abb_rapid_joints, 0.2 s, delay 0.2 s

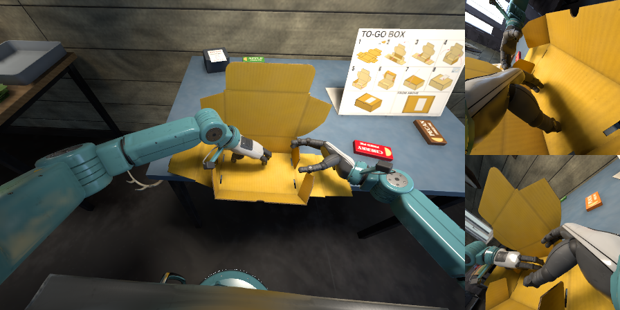R joints 13 45 -21 98 124 -35 5, 472 -164 897, -7 99 -13, 99 5 -9, 83, tips 15 -3 124, 21 96 126, 5 95 125. L joints 63 20 -74 89 64 -51 -35, 500 -26 817, 27 -2 -96, 0 100 -2, 84, tips 15 3 124, 21 -96 125, 4 -96 126. Torso joints 279. Base. Head 4 54. Camera 150 5 1324, 59 4 -81, 7 -100 0
T_ROB_R: MoveAbsJ [13.0,44.8,-21.4,98.5,123.9,-35.4,5.0], vmax, fine, tool0;
T_ROB_R: g_MoveTo 82.9;
T_ROB_R: Set_thumb [15.5,-2.7,124.3];
T_ROB_R: Set_index [20.8,95.7,125.6];
T_ROB_R: Set_middle [4.9,94.7,125.3];
T_ROB_L: MoveAbsJ [63.3,20.4,-73.7,88.6,64.1,-51.2,-34.6], vmax, fine, tool0;
T_ROB_L: g_MoveTo 84.4;
T_ROB_L: Set_thumb [14.9,3.2,124.2];
T_ROB_L: Set_index [21.1,-96.4,125.1];
T_ROB_L: Set_middle [4.2,-96.0,125.6];
Set_torso [278.8];
Set_base [0.0,0.0,0.0];
Set_head [4.0,54.0];

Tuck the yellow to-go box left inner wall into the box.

T_ROB_R: MoveAbsJ [13.1,45.0,-22.0,97.9,123.8,-35.6,6.0], vmax, fine, tool0;
T_ROB_R: g_MoveTo 83.7;
T_ROB_R: Set_thumb [15.5,-3.0,124.3];
T_ROB_R: Set_index [20.7,95.9,125.9];
T_ROB_R: Set_middle [-1.1,96.7,125.3];
T_ROB_L: MoveAbsJ [63.6,21.1,-73.1,90.7,64.4,-52.1,-33.3], vmax, fine, tool0;
T_ROB_L: g_MoveTo 74.4;
T_ROB_L: Set_thumb [17.8,-3.2,125.4];
T_ROB_L: Set_index [20.9,-91.4,126.4];
T_ROB_L: Set_middle [4.1,-93.0,125.6];
Set_head [4.1,54.0];
